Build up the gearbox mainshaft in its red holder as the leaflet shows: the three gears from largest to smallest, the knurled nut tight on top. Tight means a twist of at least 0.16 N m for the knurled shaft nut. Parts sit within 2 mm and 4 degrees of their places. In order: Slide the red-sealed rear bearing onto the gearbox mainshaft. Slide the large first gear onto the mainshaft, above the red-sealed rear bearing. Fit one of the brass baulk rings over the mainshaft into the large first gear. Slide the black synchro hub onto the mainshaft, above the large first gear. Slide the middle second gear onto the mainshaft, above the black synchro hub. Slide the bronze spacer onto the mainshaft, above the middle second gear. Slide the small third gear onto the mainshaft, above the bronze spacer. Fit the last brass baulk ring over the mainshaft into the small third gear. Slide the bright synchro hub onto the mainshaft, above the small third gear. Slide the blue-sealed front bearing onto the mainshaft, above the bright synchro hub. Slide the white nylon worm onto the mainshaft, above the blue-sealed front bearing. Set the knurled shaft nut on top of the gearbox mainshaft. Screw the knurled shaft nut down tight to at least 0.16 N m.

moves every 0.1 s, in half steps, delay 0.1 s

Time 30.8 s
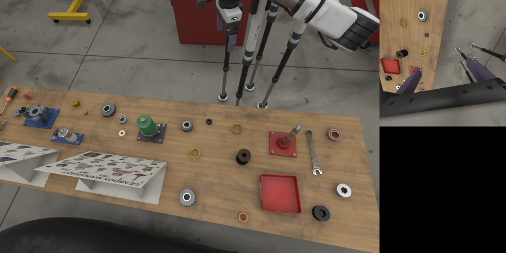C564 R519631396496600495473504596110e598600363

hold
B499498500
B496493500
B493486500
B489480500
B485474500
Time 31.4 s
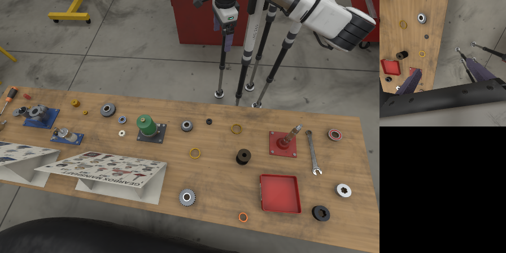C564 R515631397496600495473504596110e595600363

B483468500
B481464500
B479462499
B478461499
B478460500
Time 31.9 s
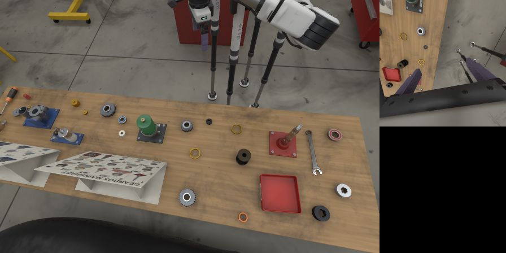C564 R494631401496600495474504596110e575600367

B479460500
B480463500
B482466500
B484471500
B487476500
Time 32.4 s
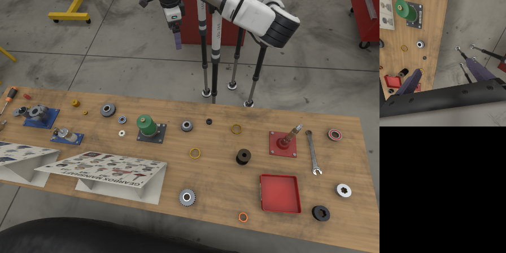C564 R471631405496600495474504596110e552600371

B490482499
B494488500
B497495500
hold
hold
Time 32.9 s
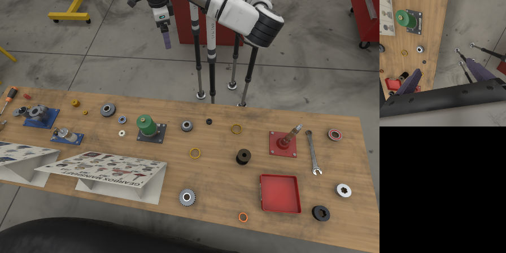C564 R463631406497600495474504596110e542600372

hold
hold
hold
R500506500e500506500
R500518500e500518500
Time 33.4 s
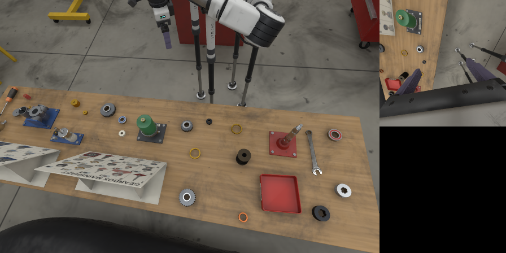C564 R463631406496600495474504596110e542600372

R500530500e500532500
R500542500e500540500
R500552500e501546499
R500554500e501548499
R500550500e501546499
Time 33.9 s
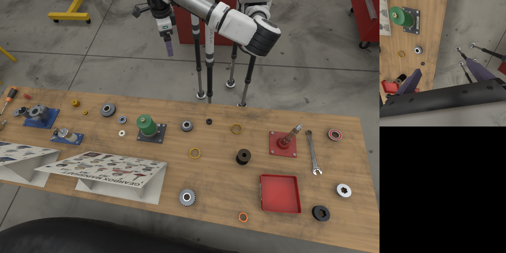C564 R463640406496600495474504596110e542609372

R500540500e500542500
R500540500e500542500
R500542500e500542500
R500542500e500542500
R500542500e500542500
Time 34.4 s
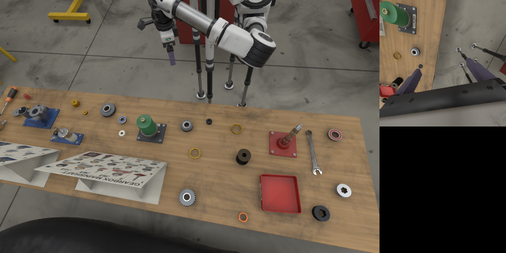C564 R463654406496600495474504596110e542621372

R500542500e500542500
R500540500e500540500
R500538500e500540500
R500536500e500538500
R500528500e499534501
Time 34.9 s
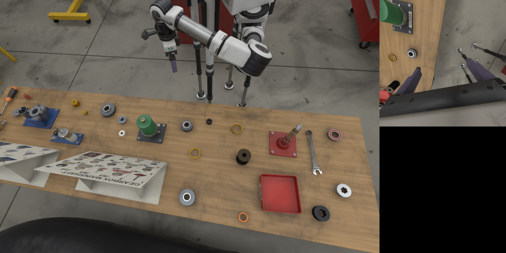C564 R463665406496600495474504596110e542632372

R500516500e500524503
hold
hold
hold
hold
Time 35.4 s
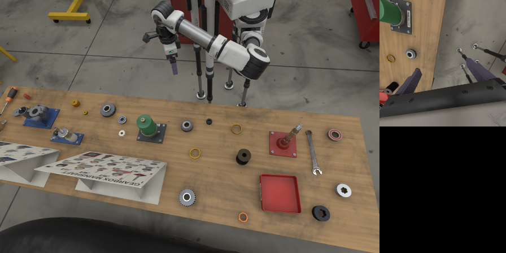C564 R463668406496600495474504596110e542637372

hold
R521504493
R544508485500498500500
R564514477500496503500
R575516471500494503462
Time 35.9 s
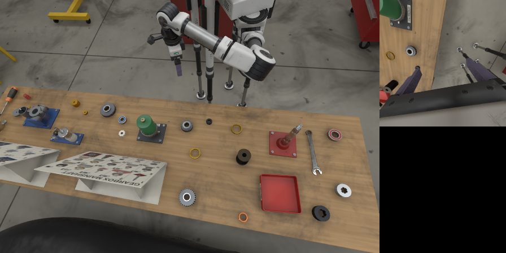C564 R468669405496600495473504596110e547638371

R588518467500492503500e612506503
R595520463499490504500e626506512
R599520462499488504500e626520517
R598520463500486506500e633516533
R598520463498484507500e632520544
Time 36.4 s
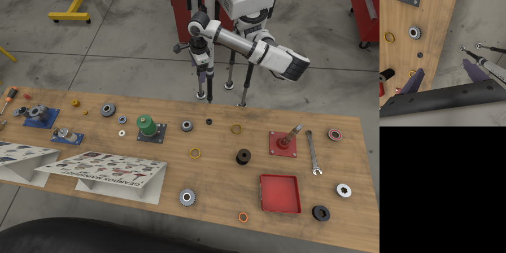C564 R494674395491599493464504593089e577643372

R598518463496482507500e631520557
R598520460496480507500e628520571
R598520460496478510500
R598518463496476510500e611540585
R598518460494474511500e605534602
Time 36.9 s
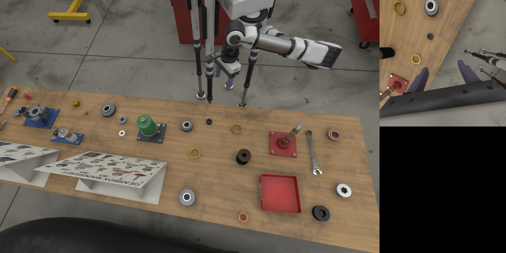C564 R519679386485598487449503586072e612650389

R598518460493474510500
R598520460491472511500
R597520459490470510500
R598518460490470510500
R598518460487470510500
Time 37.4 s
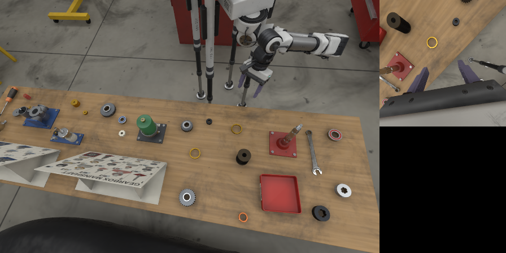C564 R548684374480594474426502567072e635665416

R600518459487470510500
R602518459487468510500
R602518459486468508500
R602518459484468507500e506560572
R601518460484466507500e499558562
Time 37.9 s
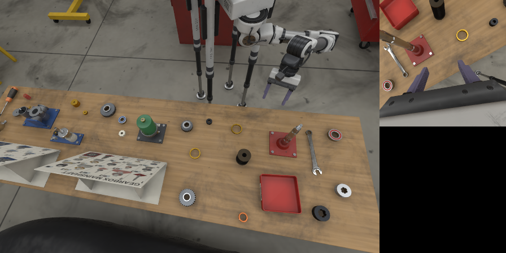C564 R576689364481588457410501543072e643682440

R604516460483466505500
R604516460484468504500
R604518460483470503500
R604520460483470503500
R605520462484470501500
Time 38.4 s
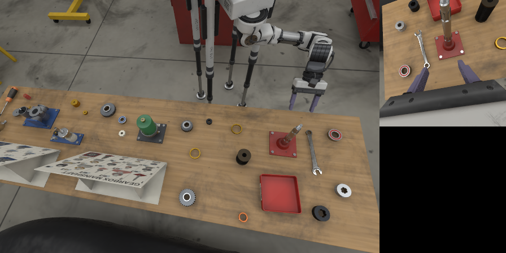C564 R605694354492580440401501514072e641696455

R604520460486470500500
R602522462486472500500
R599524462486474500500
R590526463487478498500
R578528466489482497500
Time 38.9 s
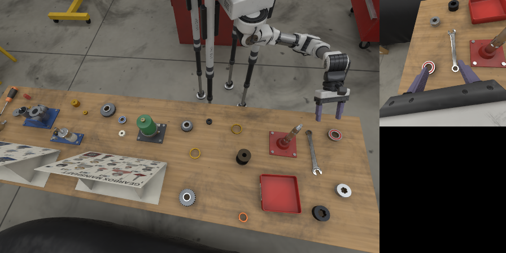C564 R633700344508571430401500488072e638705460

R564530471492486497500
R548530475493488498500
R530530479
R517526486
R507516493499498499500
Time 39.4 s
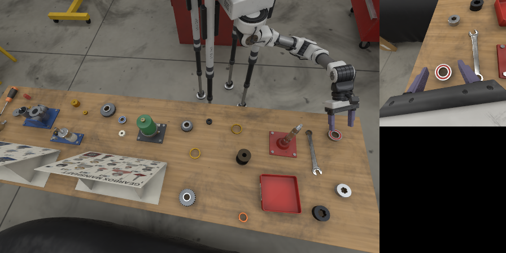C564 R646709338516567428402500478072e636710460

hold
hold
R501500499
hold
hold
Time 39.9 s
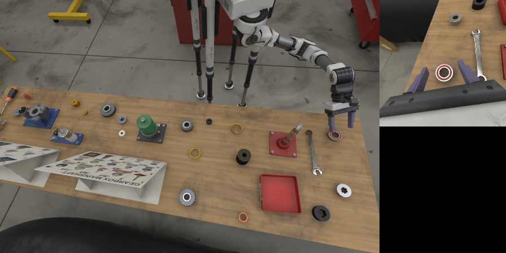C564 R647710337517567428403500477072e635712459

R504518496500500500497
R509536492
R509546492
R507544496
R504538499
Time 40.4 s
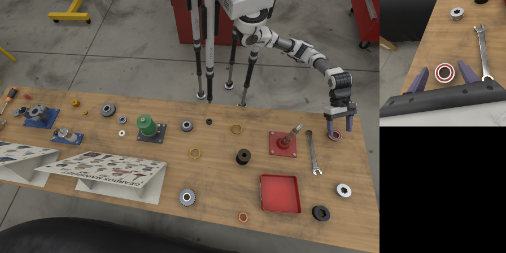C564 R648718336517567428403500478069e634715459

R501532499
R500526500
R500520500
R500512500
hold
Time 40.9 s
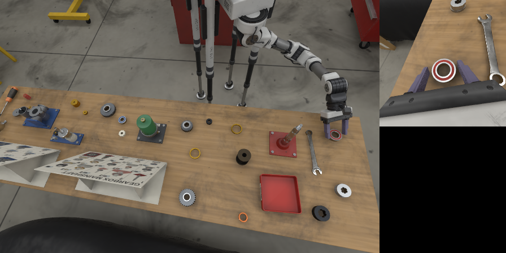C564 R649725336517567428403500477069e631719461

hold
R500500500500500500460
R500500500500500500460
R500500500500500500460
hold
R500500500500500500460
R500500500500500500490
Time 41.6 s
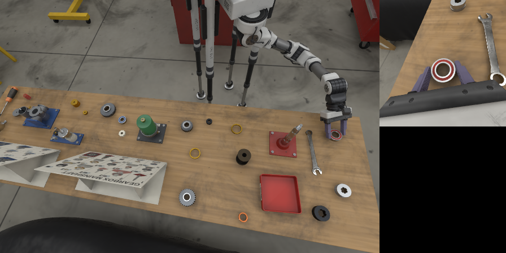C564 R649725336517567428403500477058e631719461

R500500500500500500490
R500500500500500500490
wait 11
R500480500
R497456500
R486436503
R474426505
R459420509
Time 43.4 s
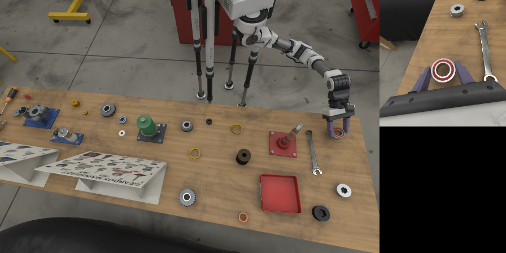C564 R648719336517567428403500477058e634715459

R446416511500502500500
R439416512
R438418513500502500500
R433422515500504500500
R432424516500504500500
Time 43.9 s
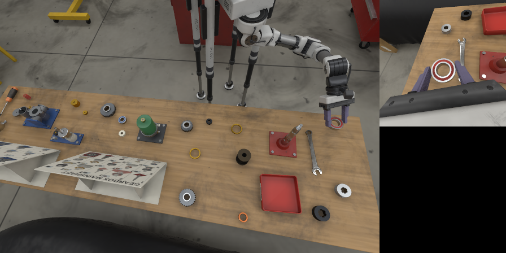C564 R634695339516567428402500478058e639704455

R430426517500504500500
R429426516499506501500
R423430510499506501500
R421436502500506500500
R418444490
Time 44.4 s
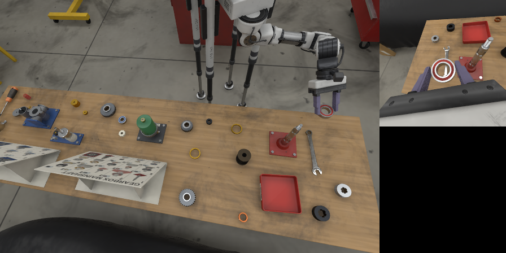C564 R614676343513567427402500483058e643690448

R418450479500504500500
R425462469500504500500
R435474462500504500500
R450490460
R464500460499502501500e486492452
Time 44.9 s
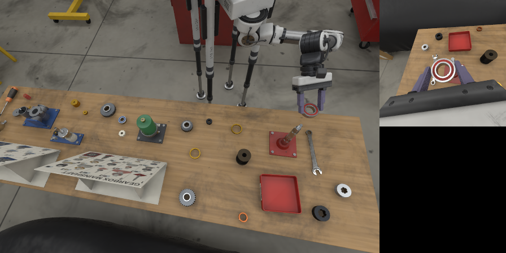C564 R595664337510567427401500486058e641674431

R479508467
R490512476
R496510487499502499500
R500504494
R501500499500500500500
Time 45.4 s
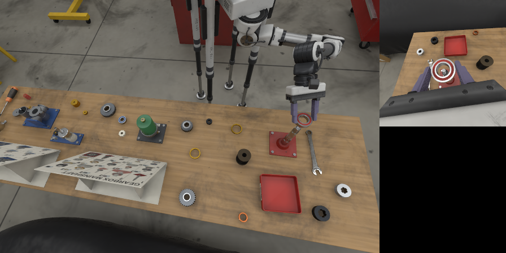C564 R588666328509567426401500488058e639674423

hold
hold
R503516497
R504536493
R504556493
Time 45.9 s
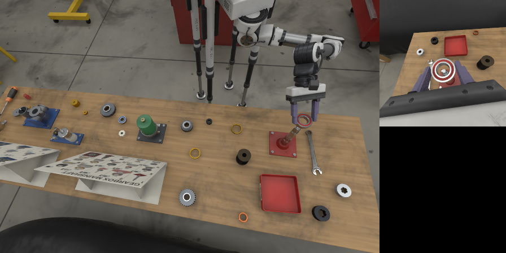C564 R588666328509567426401500488058e639675423

R504568496
R503578497
R500582500
R500578503
R500570503
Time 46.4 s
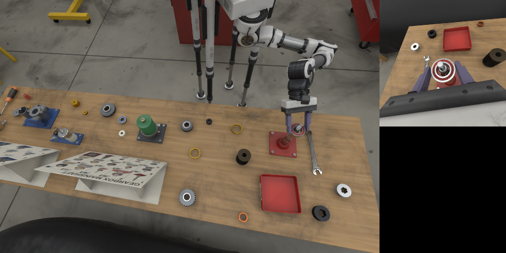C564 R589687326509567426401500488058e639687428

R501556501
R499544501
R499532501
R501526501
R501526501
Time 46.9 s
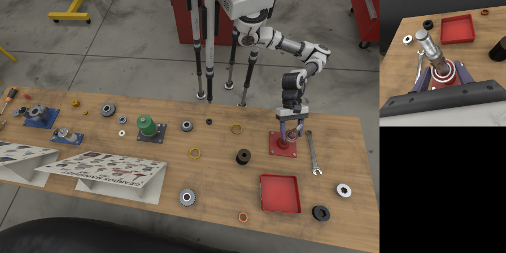C564 R589701326509567426401500488058e638697432

R501534501
R503532500
R503522500
R503512500
hold
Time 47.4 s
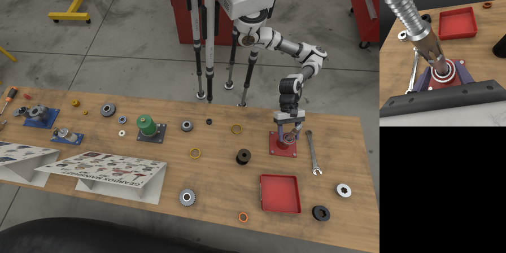C564 R589709326509567426401500488058e637702434

hold
hold
R501514501
R500530500
R500536500
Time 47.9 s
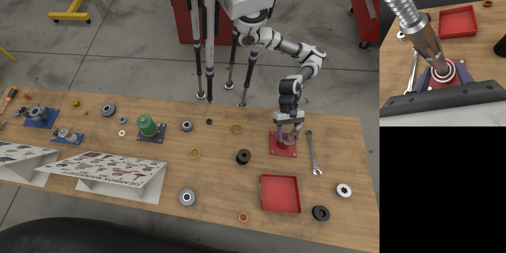C564 R589711326509567426401500488058e637703435

R499534501
R499528501
R500518500
R501508501
hold
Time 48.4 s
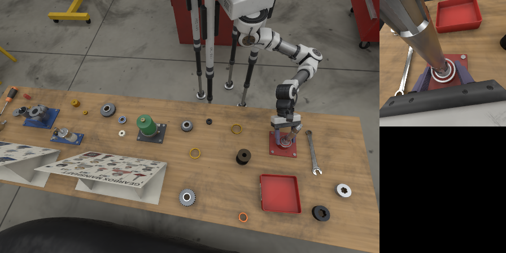C564 R589718326509566426401500488058e636708437

hold
R500508500503500500514
hold
R500506500
hold
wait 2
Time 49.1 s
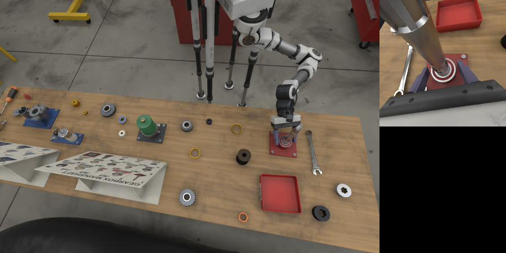C564 R589719326509567426401500488072e636708437

R499500501
hold
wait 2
R498486518
R494470537
R490450547
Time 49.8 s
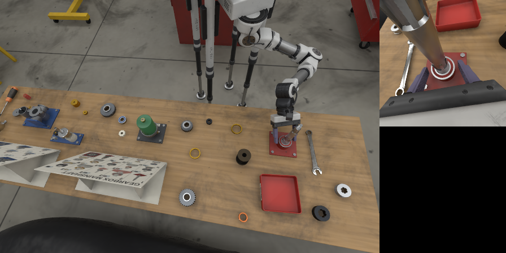C564 R588717329509567426401500488072e636708438

R485434548500502500530
R474418542500504500500
R461408532501504501500
R446408519501506501500
R433414506500508500500
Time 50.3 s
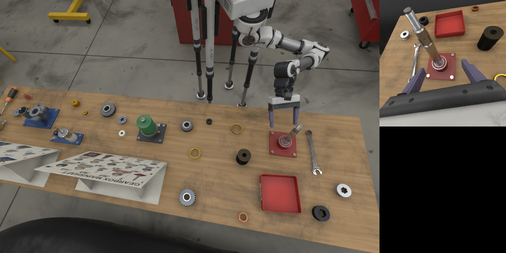C564 R581696340507567426400500490095e639698437

R419426495500508500500
R410436488500510500500
R404446482499510499500
R401454479499510499500
R397462480500512500500
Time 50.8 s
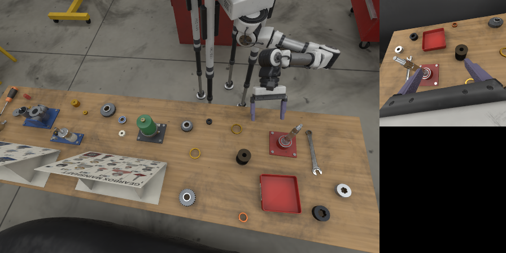C564 R558679337501567425400500499102e634680413

R396466482500514500500
R393470484499516501500
R391474486499516501500
R390478490499516501500
R390480496499516501500
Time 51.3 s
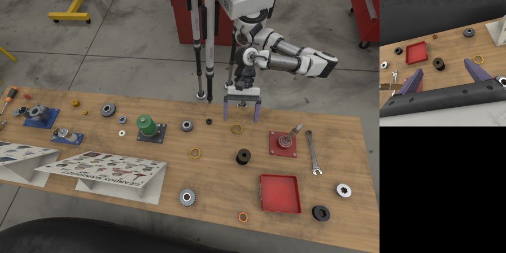C564 R529670332491567426401500512102e618666391

R390482501497518500500
R388486508499518499500
R389488518500518500500
R391490525499520501500
R393492534499520501500e424490465
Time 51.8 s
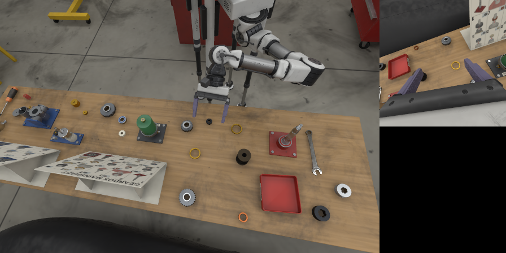C564 R499666334479566428404500528102e597658377

R396496540499520501500
R396500545499522501500
R398502550500522500500
R399506551500522500500
R400510552499522501500
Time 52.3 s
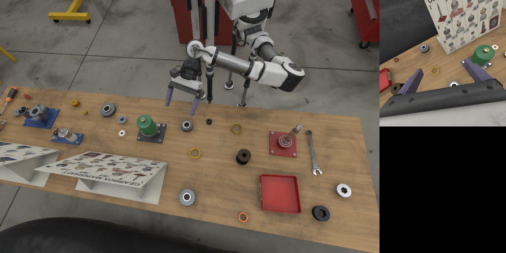C564 R470666346465566433412500547102e576654369

R402512554499522501500
R403514555500522500500
R402518554500522500500
R400520552500522503500
R402524551500522503500
